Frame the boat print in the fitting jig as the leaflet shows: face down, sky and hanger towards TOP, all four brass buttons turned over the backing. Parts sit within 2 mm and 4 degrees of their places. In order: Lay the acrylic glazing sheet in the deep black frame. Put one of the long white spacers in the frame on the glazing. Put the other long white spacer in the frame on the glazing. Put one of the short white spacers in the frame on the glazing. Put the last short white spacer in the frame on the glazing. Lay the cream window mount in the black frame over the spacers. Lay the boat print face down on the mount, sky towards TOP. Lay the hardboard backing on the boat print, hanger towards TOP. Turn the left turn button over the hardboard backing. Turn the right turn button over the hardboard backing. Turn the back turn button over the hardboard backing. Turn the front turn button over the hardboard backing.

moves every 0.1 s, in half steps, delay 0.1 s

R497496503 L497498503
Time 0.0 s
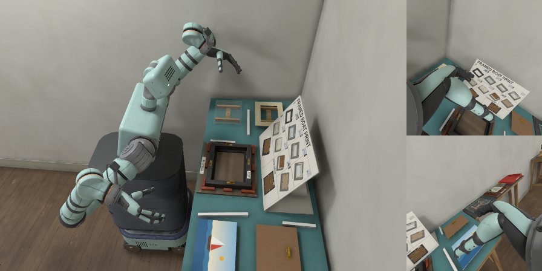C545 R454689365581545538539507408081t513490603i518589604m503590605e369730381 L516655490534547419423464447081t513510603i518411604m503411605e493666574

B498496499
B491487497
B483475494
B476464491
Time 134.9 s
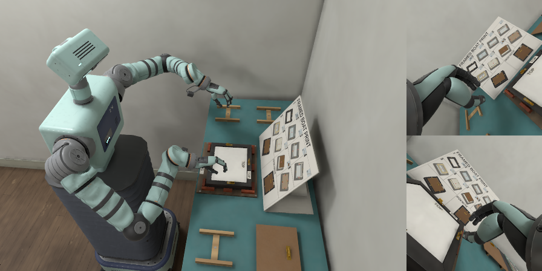C545 R505735427555584497584445495026t513520604i520559605m506558606e429726365 L512703497532594491409534525021t513478604i520444606m506444605e441690569

R531512400499502493500e480468425
R530514399500502494500e478466432
R530514401500502494500e478466440
R530514401499504493500e478466449
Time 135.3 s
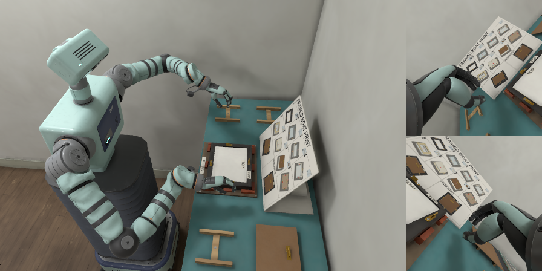C545 R512738405558581495581441494026t513520604i520559605m506558606e425719349 L512703497532594491409534525021t513478604i520444606m506444605e441690569

R530514401499504493500
R530512401500502494500
R530512401500502494500
R530512401499502493500e488478476
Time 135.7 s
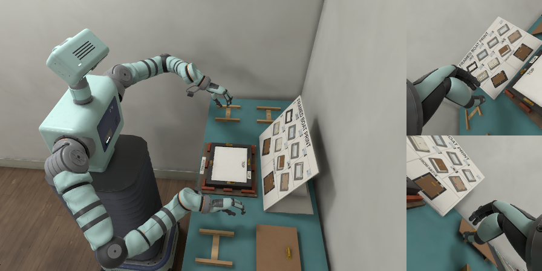C545 R519741383562578494578438493026t513520604i520559605m506558606e420712338 L512702497532594491409534525021t513478604i520444606m506444605e441690569

R531514403499502493500e490480481
R530512407500502494500e494488489
R521508427500504494500e497496494
R512504455
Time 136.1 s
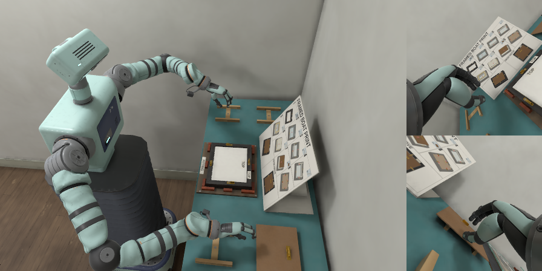C545 R526745362566575493575434492026t513520604i520559605m506558606e417708334 L512703496532594491409534525021t513478604i520444606m506444605e440690569

R507500476
R502498490
hold
R497496500
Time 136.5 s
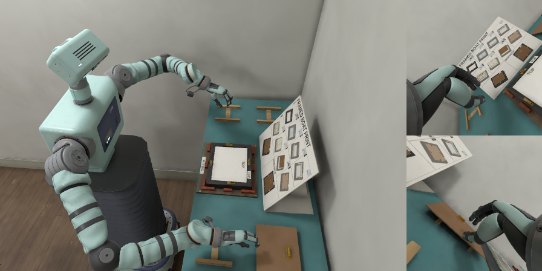C545 R528746357566574492574433491026t513520604i520559605m506558606e417708333 L512702496532594491409534525021t513478604i520444606m506444605e441690569

hold
hold
hold
R499496501
R500496503
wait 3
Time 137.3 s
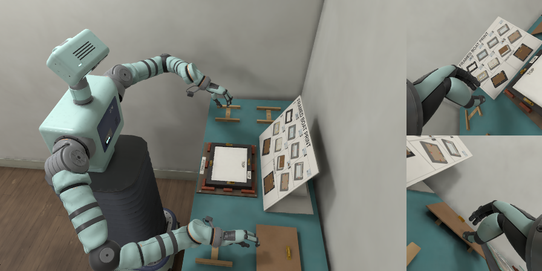C545 R528746357566574492574433491026t513520604i520559605m506558606e417708333 L512702496532594491409534525021t513478604i520444606m506444605e441690569

R503506500
R508516500
R516526499
R520532497
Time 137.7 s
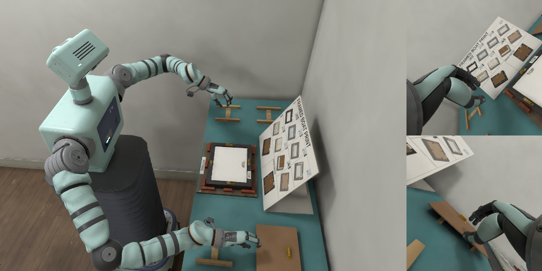C545 R530748357566574492574433491026t513520604i520559605m506558606e418709335 L511702496532594491409534525021t513478604i520444606m506444605e441690569

R521528499
R521518499
R523506497
R523498497
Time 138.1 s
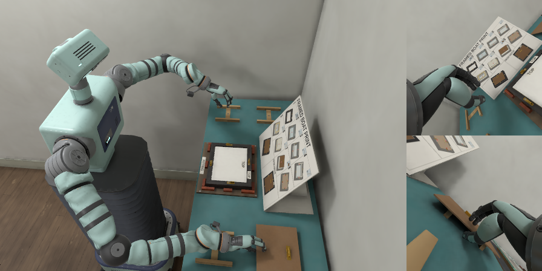C545 R535754357566574492574433491025t513521604i520559605m506558606e421713341 L512703496532594491409534525021t513478604i520444606m506444605e441690569

R517498497
R510498499
Rt499498501
hold
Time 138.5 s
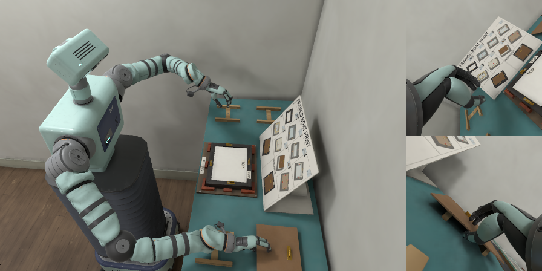C545 R539755356566575492574433491025t513521604i520559605m506558606e425713344 L511702497532594491409534525021t513478604i520444606m506444605e441690569

hold
Rt499500500m500499500
Rt500505500i500495500m500494500
hold
Rt500505500i500495500m500494500
Rt500505500i500495500m500494500
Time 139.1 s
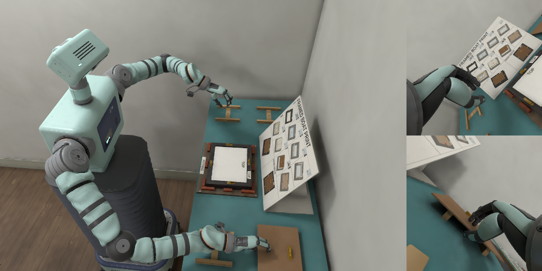C545 R539755356566575492574433491018t513524605i520556605m506554606e425714344 L512703496532594491409534525021t513478604i520444606m506444605e441690569

Rt500500499i500495500m500499499
Ri500495500
Ri500494500
R500496500t500507499i500498499m500495499
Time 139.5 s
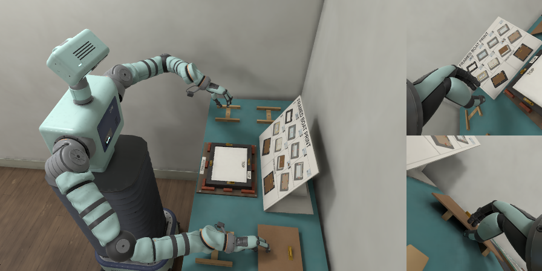C545 R539755356566574492574433491015t513524605i520551606m506553606e425714344 L511702496532594491409534525021t513478604i520444606m506444605e441690569

Rt501514497i499496498m499493498
Rt502520494i498494497m499491497
R500492500m499491496
R501482499500500500500t502517495m499490496
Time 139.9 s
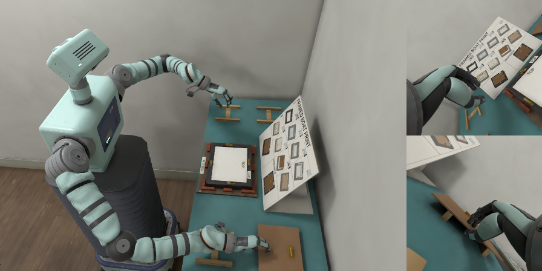C545 R539754356567574492574433491012t513526604i520550605m505552605e425714344 L511702497532594491409534525021t513478604i520444606m506444605e441690569

R506470497501500499500t501515495i499493497
R509456497t501512496m500490495e513470487
R510444499499500499500e514462483
R509436497499500499500e512462483
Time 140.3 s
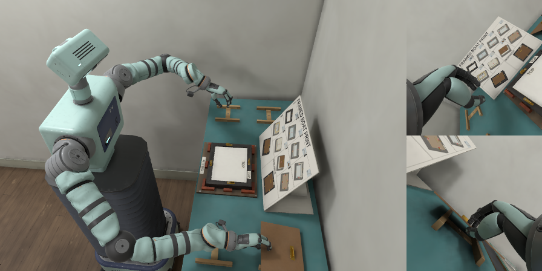C545 R540748356568573492573432491003t513533603i519548604m505549605e426710342 L512702496532594491409534525021t513478604i520444606m506444605e441690569

R509428497500500494500t500507498m499495498e509464483
R507420499500500494500
R504418501500500494500t500507498i500496499
R499418504499500493500t500508498m500495499
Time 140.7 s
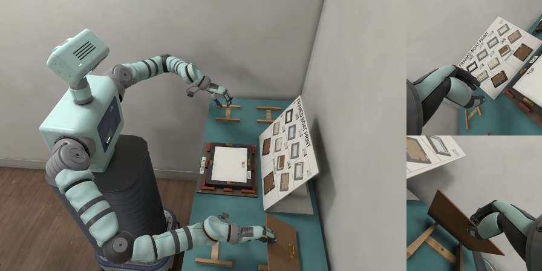C545 R543733356570571492570430491000t513534603i519546603m505546603e427702337 L512703496532594491409534525021t513478604i520444606m506444605e441690569

R483426511499498493500i499495498
R464436521500496494500t500508497i499494498m500494498
R444450529500496497500i499493498m500493497e471472470
R426460539500496500500t500509497e465472467
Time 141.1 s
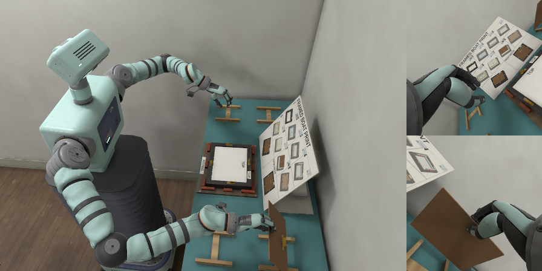C545 R540718358573568492567426492000t513534603i519546604m505546604e425695332 L512703496532594491409534525021t513478604i520444606m506444605e441690569

R417468547500494503500
R420474553500494503500
R433478563501496501500
R447486574501496501500e506508506
